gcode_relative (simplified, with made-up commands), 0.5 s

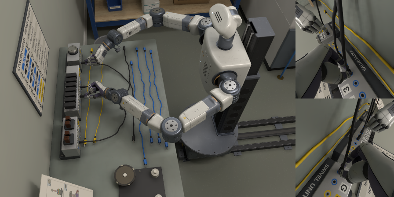R 779 -184 62, 95 -5 -31, 0 99 -15, 0, tips 15 36 125, 16 55 125, 7 45 63, -10 43 56, -22 42 51. L 778 58 64, 95 4 -31, 1 99 15, 0, tips 15 -36 125, 16 -56 126, 6 -44 66, -10 -42 59, -22 -41 53. Base. Camera 536 986 1322, -5 -57 -82, -99 12 -2

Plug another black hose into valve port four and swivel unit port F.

T1 G91 G1 X-6.2 Y-0.1 Z17.9 A0.0 B0.0 C0.0 S10.3
T1 M100 (thumb) -1.1 -19.0 3.7
T1 M100 (index) -2.7 19.9 3.7
T1 M100 (middle) -1.0 -1.0 7.2
T1 M100 (ring) 0.2 -1.7 6.7
T1 M100 (little) 0.2 -2.1 6.7
T2 G91 G1 X-4.6 Y0.2 Z17.1 A0.0 B0.0 C0.0 S8.9
T2 M100 (thumb) -0.3 11.9 0.9
T2 M100 (index) -2.1 -16.3 1.7
T2 M100 (middle) 0.3 0.8 7.2
T2 M100 (ring) 0.2 1.6 4.0
T2 M100 (little) -0.3 0.1 4.9
